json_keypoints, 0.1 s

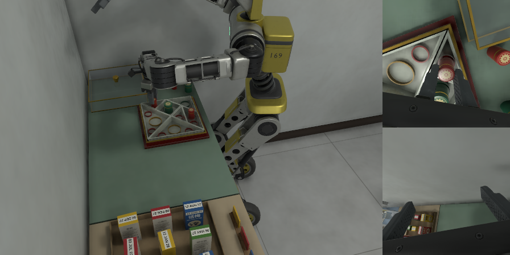R 570 139 1271, 51 70 -50, 52 -71 -47, 110. L 431 72 828, 0 0 -100, -26 -97 0, 25. Base. Camera 175 1198 1720, 6 -73 -68, -100 -7 0
{"right": {"points": [508.8, 55.0, 1330.5, 536.1, 185.5, 1301.0, 604.2, 92.8, 1240.5]}, "left": {"points": [430.2, 72.5, 948.2, 424.6, 50.3, 828.2, 436.5, 94.2, 828.1]}, "base": [0.0, 0.0, 0.000]}

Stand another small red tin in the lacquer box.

{"right": {"points": [508.7, 55.1, 1330.5, 536.0, 185.5, 1301.0, 604.1, 92.8, 1240.5]}, "left": {"points": [427.0, 71.8, 943.3, 424.5, 54.6, 823.3, 433.8, 88.8, 823.4]}, "base": [0.1, 0.1, 0.000]}
